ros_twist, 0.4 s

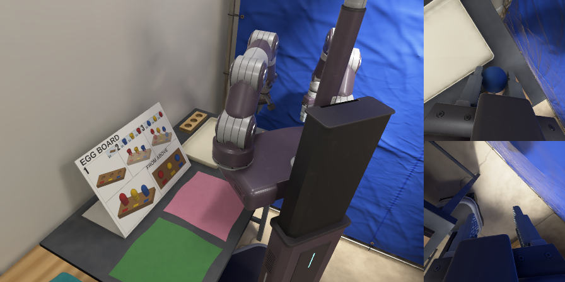R 408 -433 70, -1 1 -100, 1 -100 -1, 62. L 449 -120 142, 35 -3 -94, -6 -100 0, 40. Base. Camera -586 575 864, 73 -35 -59, -40 -92 5

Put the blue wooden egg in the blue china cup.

right_twist: {linear: {x: 0.000, y: 0.000, z: 0.000}, angular: {x: 0.00, y: 0.00, z: 0.00}}
right_gripper: {position: 0.062}
left_twist: {linear: {x: -0.155, y: -0.120, z: -0.033}, angular: {x: 0.00, y: 0.00, z: 0.00}}
left_gripper: {position: 0.034}
cmd_vel: {linear: {x: 0.000, y: 0.000}, angular: {z: 0.000}}
